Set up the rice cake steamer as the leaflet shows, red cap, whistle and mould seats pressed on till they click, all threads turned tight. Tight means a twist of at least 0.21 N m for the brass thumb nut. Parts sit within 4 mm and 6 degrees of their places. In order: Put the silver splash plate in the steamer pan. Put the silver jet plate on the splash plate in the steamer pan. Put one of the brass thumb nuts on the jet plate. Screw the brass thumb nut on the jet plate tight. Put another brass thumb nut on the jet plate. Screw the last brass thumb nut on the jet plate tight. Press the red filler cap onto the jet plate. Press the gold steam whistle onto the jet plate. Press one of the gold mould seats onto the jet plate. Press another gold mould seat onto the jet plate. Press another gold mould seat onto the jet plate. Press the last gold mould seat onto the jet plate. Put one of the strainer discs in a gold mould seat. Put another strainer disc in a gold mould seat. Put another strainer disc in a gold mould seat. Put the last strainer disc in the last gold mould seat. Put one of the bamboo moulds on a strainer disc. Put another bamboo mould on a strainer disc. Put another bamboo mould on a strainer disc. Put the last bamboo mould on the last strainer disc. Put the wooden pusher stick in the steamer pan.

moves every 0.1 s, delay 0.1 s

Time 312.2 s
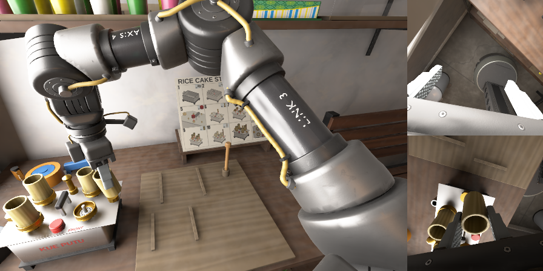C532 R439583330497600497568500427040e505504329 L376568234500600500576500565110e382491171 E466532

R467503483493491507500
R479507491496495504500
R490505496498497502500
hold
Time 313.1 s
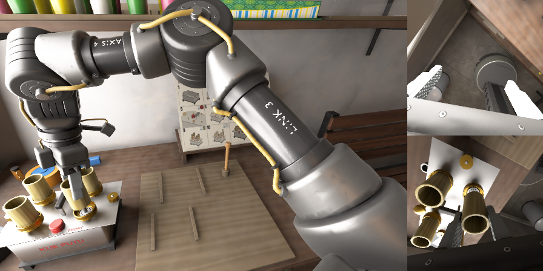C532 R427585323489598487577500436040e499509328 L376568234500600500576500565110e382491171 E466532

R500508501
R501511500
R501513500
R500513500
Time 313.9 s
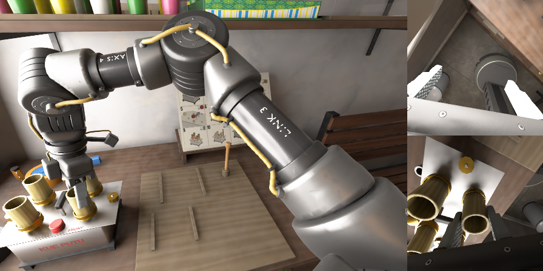C532 R427592324489598487577500436040e498513331 L376568234500600500576500565110e382491171 E466532

hold
R501501500500500500512
hold
hold
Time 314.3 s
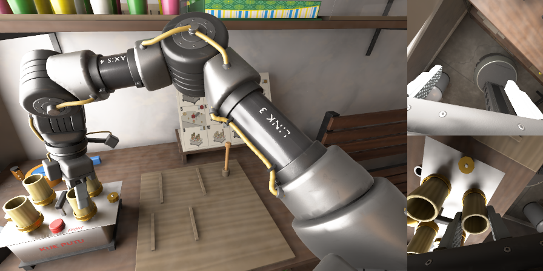C532 R427593324489598487577500436044e498513331 L376568234500600500576500565110e382491171 E466532

hold
hold
hold
R500495500
R500488500
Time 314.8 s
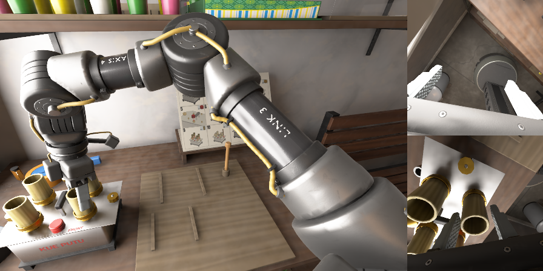C532 R427593324489598487577500436052e498514331 L376568234500600500576500565110e382491171 E466532

R501478501501500500500
R504470502501499500500
R512472508503496501500e515478494
R524483516506492502500e526480504
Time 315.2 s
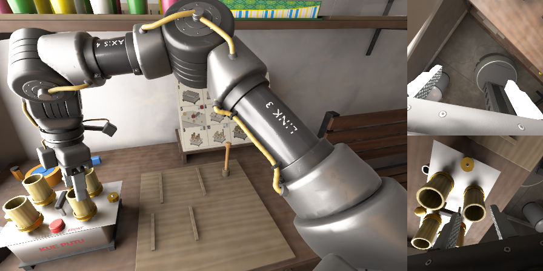C532 R429582325489599488578502438052e501506328 L376568234500600500576500565110e382491171 E466532

R535495524508488503488e536485513
R542502530509486503500
R545504533511484503500
R546504533511484502500
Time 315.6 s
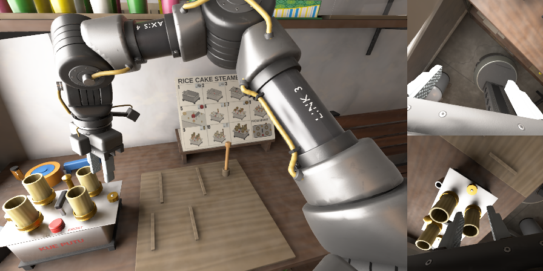C532 R445581336485599499588513455040e517501335 L376568234500600500576500565110e382491171 E466532

R545503532512484502500
R546504532512484501500e546493510
R545504532512484501500e545494507
R546504532512485500500
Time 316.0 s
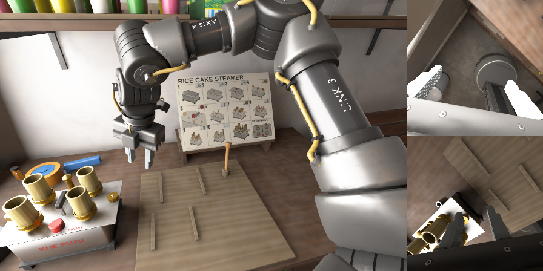C532 R463583350482598512596520479040e537499340 L376568234500600500576500565110e382491171 E466532

R546503532512485500500
R546503532512485499500
R546504532512485498500e548513510
R546503533513485498500
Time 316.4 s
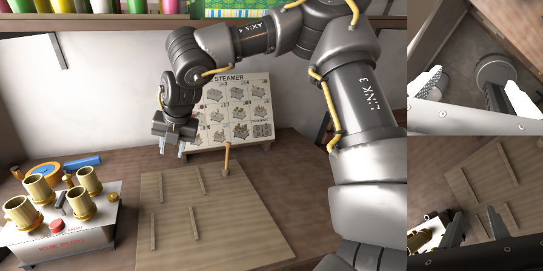C532 R482585363478595524598521504040e556502343 L376568234500600500576500565110e382491171 E466532

R546503532513485498500e550521508
R546503532513485497500e551525506
R546504532513485496500
R546504533513486496500
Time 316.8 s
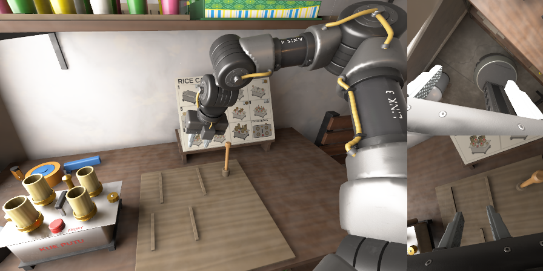C532 R498586374475591534595516525040e572509346 L376568234500600500576500565110e382491171 E466532

R545503531513486496500
R544503530513487496500e547533495
R538504526512489496500
R528505520509492497500
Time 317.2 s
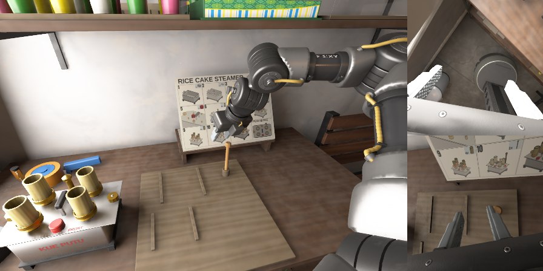C532 R516587387473585545589505545040e592520344 L376568234500600500576500565110e382491171 E466532

R514503511505496498500
R505501504
R500500500501500499500
hold
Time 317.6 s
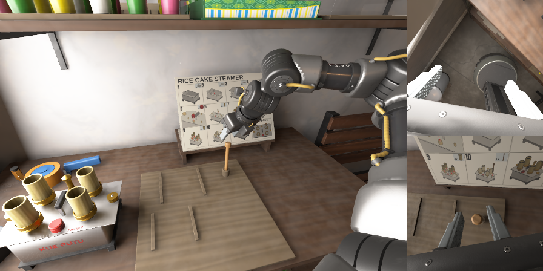C532 R522588391472583549587500550040e600527343 L376568234500600500576500565110e382491171 E466532

R500500500
R501501500
R500506500
R499513500
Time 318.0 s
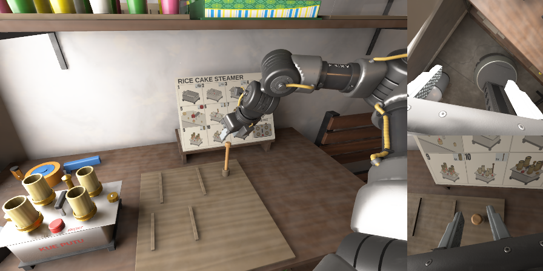C532 R522589391472583549587499550040e600527343 L376568234500600500576500565110e382491171 E466532

R499520500499499500500
R499523500e502518506
R500521501
R500518501
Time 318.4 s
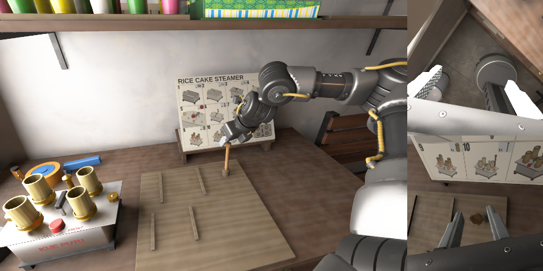C532 R522598391472583548586500551040e600533345 L376568234500600500576500565110e382491171 E466532

R499510500
hold
hold
R501499500500500501460
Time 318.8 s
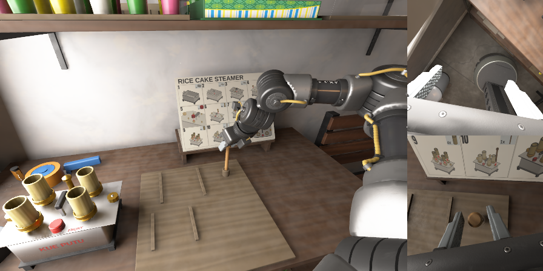C532 R521600391472583548586500551040e600534346 L376568234500600500576500565110e382491171 E466532

hold
R500500500500500500500
hold
hold
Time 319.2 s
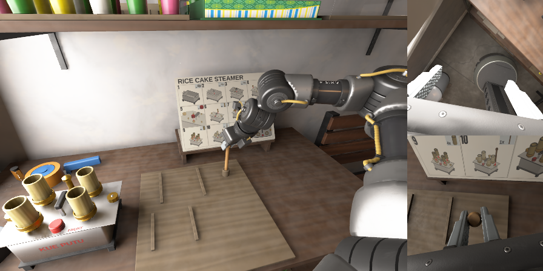C532 R521600391471583548586500551020e600534345 L376568234500600500576500565110e382491171 E466532

hold
hold
hold
R501492500
R500482500
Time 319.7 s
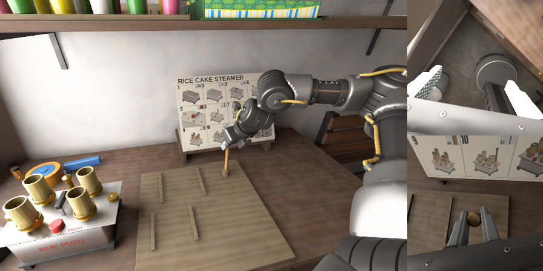C532 R521600391471583548586500551020e600534346 L376568234500600500576500565110e382491171 E466532

R497471499
R491466497
R477470492e479474502
R463479487e466470506
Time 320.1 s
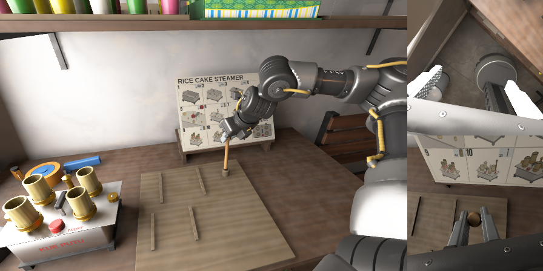C532 R520590391471583548586500551020e599530345 L376568234500600500576500565110e382491171 E466532

R453486484
R448489483500499500500
R446490482
R446489482e446476503
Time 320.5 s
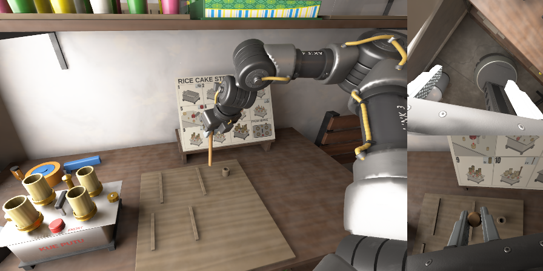C532 R500583384472583548586500551020e577516348 L376568234500600500576500565110e382491171 E466532

R446488481e445476499
R446489481e446480497
R445489481e445484495
R446489482500499500500e446486492
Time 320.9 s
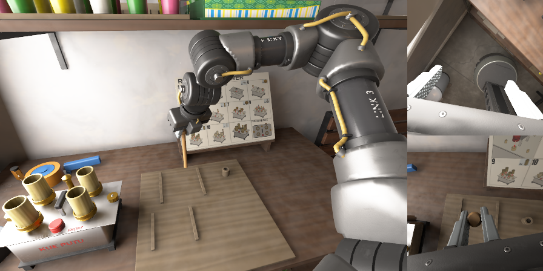C532 R478578377471583548586500551020e554507347 L376568234500600500576500565110e382491171 E466532

R446488482e447488489
R447489482e448490486
R446489481e448492483
R446489481e449494481
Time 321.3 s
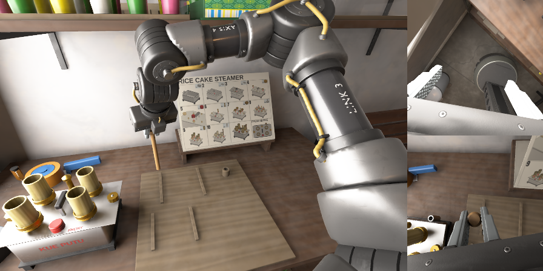C532 R459574370471583547586500552020e537504343 L376568234500600500576500565110e382491171 E466532

R446490482500499501500e450496479
R447491482
R447495482
R449499482
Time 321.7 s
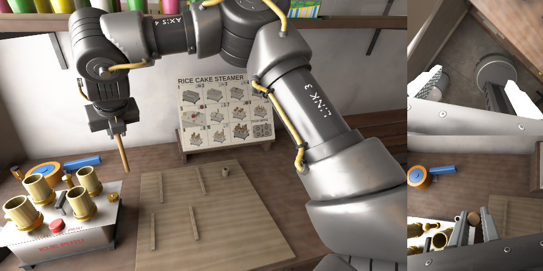C532 R434570361471583547585501552020e511502332 L376568234500600500576500565110e382491171 E466532

R460508486
R473515491
R487521496
R496520499
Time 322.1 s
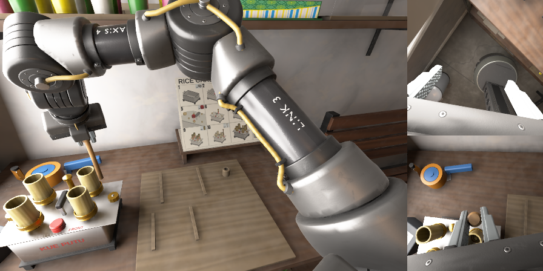C532 R420573357471583547585500553020e500506327 L376568234500600500576500565110e382491171 E466532

R500513500
hold
hold
hold
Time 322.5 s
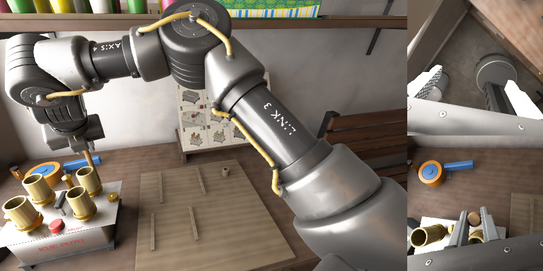C532 R418578356470583547585501553020e498509328 L376568234500600500576500565110e382491171 E466532

hold
R501502500
R501505500501500499500
R501507500
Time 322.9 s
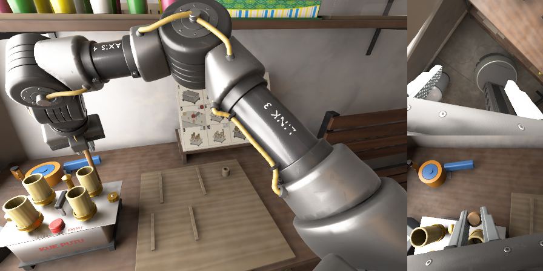C532 R418579356470583547585501553020e498509328 L376568234500600500576500565110e382491171 E466532

R501508500
R500508500
R501508500
hold
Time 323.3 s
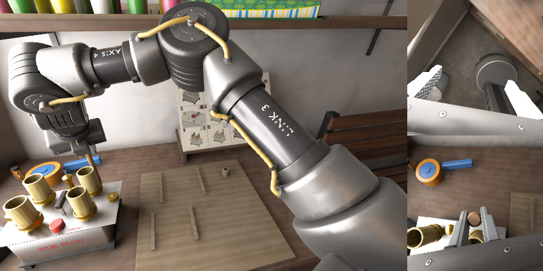C532 R418582356471583548585500553020e497511329 L376568234500600500576500565110e382491171 E466532

hold
hold
hold
hold
R500507500
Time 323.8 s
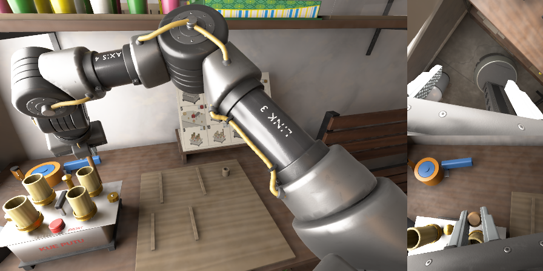C532 R419583356471583548585500553020e497511329 L376568234500600500576500565110e382491171 E466532

R500514500
R500519500
R500518500
R500515500
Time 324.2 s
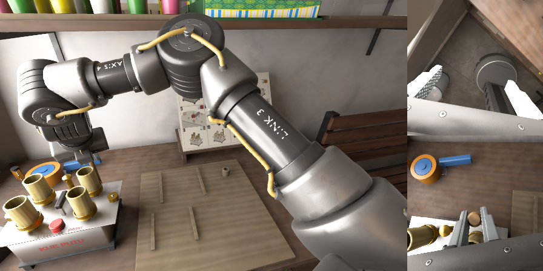C532 R419589356471583548585499553020e496515331 L376568234500600500576500565110e382491171 E466532

R501511500
R501506500
hold
R500502500
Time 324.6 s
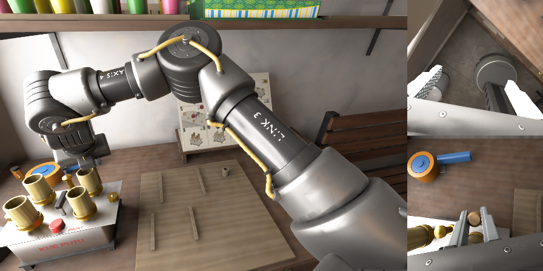C532 R418592356471583548585500553020e496516332 L376568234500600500576500565110e382491171 E466532

hold
hold
R500501500499500500512
R500500500
R500495501
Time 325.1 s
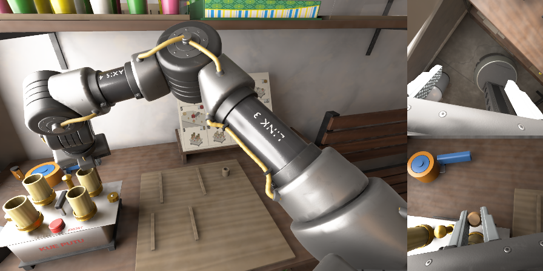C532 R419592356471583548585500553020e496516332 L376568234500600500576500565110e382491171 E466532

R500486500
R500472500e505482492
R501461499500500500540
R500454499500500500540
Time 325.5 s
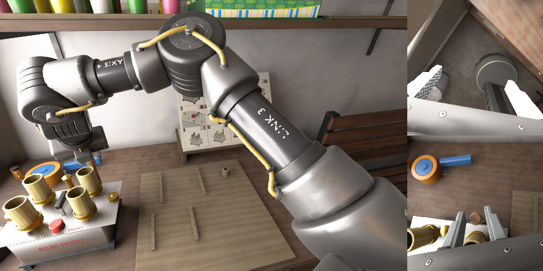C532 R419582356471583548585500553046e498511329 L376568234500600500576500565110e382491171 E466532

R500456500500500500540
R500466500500500500540
R500479500500500500535
R500490500
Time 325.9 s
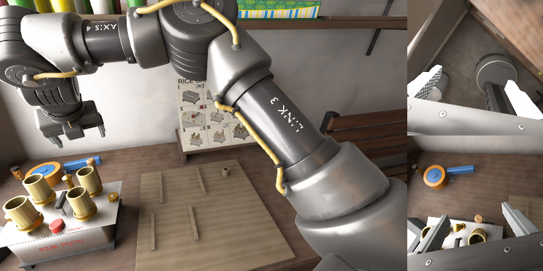C532 R419568356471583547585500553104e499504325 L376568234500600500576500565110e382491171 E466532

hold
hold
hold
hold
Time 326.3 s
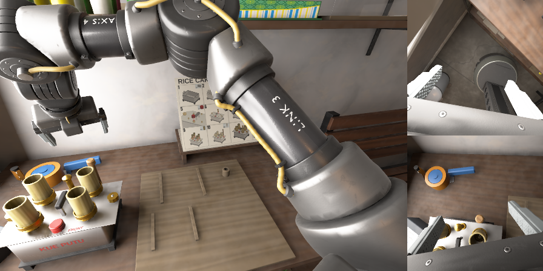C532 R418567356471583548585500553110e499504324 L376568234500600500576500565110e382491171 E466532

hold
hold
hold
hold
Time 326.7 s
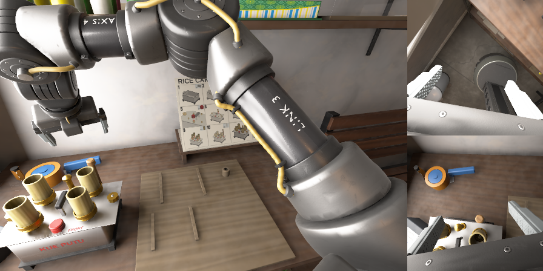C532 R418567356471583548585500553110e499504324 L376568234500600500576500565110e382491171 E466532

hold
